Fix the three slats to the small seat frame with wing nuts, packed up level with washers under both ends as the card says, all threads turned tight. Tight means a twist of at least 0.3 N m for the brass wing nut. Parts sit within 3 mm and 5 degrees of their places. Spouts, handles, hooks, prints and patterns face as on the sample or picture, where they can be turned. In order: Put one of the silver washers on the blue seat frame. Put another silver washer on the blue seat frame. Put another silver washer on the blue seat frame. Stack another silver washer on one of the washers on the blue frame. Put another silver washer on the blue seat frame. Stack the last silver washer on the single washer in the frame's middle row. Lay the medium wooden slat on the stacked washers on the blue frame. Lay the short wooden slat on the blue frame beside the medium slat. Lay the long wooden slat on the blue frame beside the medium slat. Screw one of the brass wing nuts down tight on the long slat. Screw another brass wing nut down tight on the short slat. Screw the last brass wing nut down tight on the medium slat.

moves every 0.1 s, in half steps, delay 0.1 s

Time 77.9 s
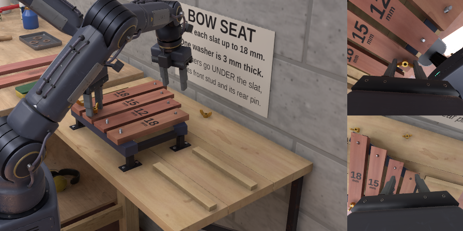C527 R496647583510599514584500445053e460576503 L436664575500600500450500413044e373558585

L500500500500616500500
L500500500500614500500
L500500500501608498500e502506517
Re508506498 L500500500501566498500
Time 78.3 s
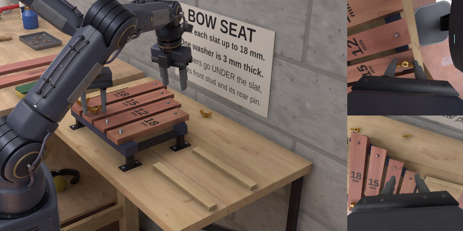C527 R496647583510599514584500445053e460576503 L436664575500600500402500481044e373560590

hold
L500500500500504500500
hold
hold
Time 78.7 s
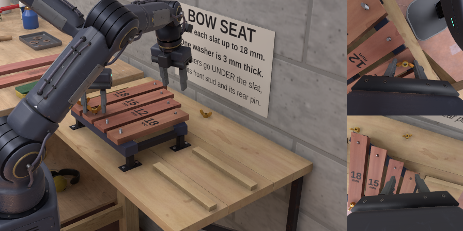C527 R496647583510599514584500446053e461576502 L436664575500600500400500502044e373561592

L498500499500498500510
L498500499500498500509
hold
hold
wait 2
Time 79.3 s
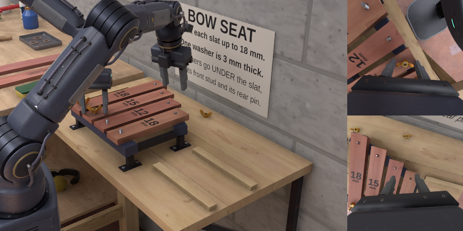C527 R496648583510599514584500445053e461576502 L436664576500600500400500501053e373561591

L498498499501492498500
L498498499500452500500
L498498499500410500500
L499496497500392500500
